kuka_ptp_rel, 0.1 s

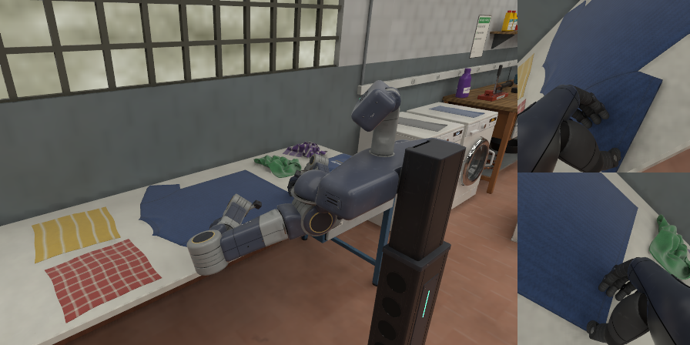R joints -32 52 64 84 -26 -76 -37, 601 -239 828, 0 0 -100, 100 0 0, 45, tips 15 17 124, 21 77 125, 4 77 126, -12 77 122, -28 79 109. L joints 66 77 -102 110 43 -60 57, 487 240 828, -1 -1 -100, -100 0 1, 44, tips 15 -17 124, 21 -76 125, 4 -77 125, -12 -77 122, -28 -79 109. Torso joints 509. Base. Camera -485 850 1611, 72 -57 -40, -62 -79 0

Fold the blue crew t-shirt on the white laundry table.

R: PTP_REL {A1 -0.05, A2 -0.18, A3 0.08, A4 -0.10, A5 0.14, A6 0.21, A7 0.03}
L: PTP_REL {A1 -0.06, A2 -0.24, A3 -0.30, A4 -0.03, A5 -0.71, A6 -0.05, A7 0.20}
L: GRIP(44.3)
